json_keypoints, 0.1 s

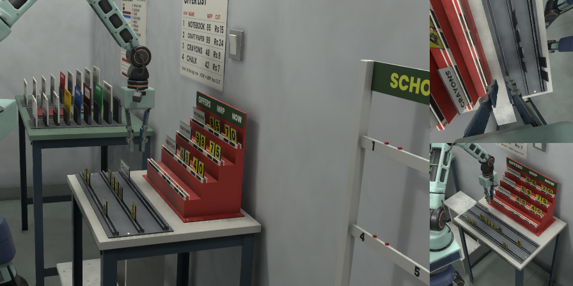R 439 266 117, 0 -1 -100, -96 -29 0, 21. Base. Camera 509 -1495 572, 10 97 -24, 99 -9 5
{"arm": {"points": [438.8, 266.8, 236.6, 458.5, 271.5, 116.6, 419.3, 259.6, 116.7]}, "base": [0.0, 0.0, 0.000]}

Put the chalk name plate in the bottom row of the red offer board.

{"arm": {"points": [415.0, 299.4, 215.6, 434.4, 304.4, 95.6, 395.2, 292.5, 95.7]}}
